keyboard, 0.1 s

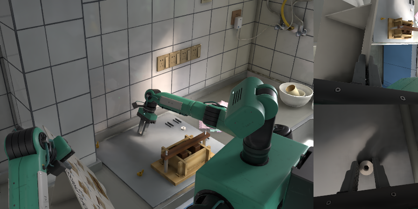R -69 1024 1525, -29 93 -23, -61 1 79, 25. L -246 618 743, 19 78 59, 76 -50 42, 3. Base. Camera 1048, 1 49 87, 100 -1 0

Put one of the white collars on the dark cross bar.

R> r4 x24 L> x2
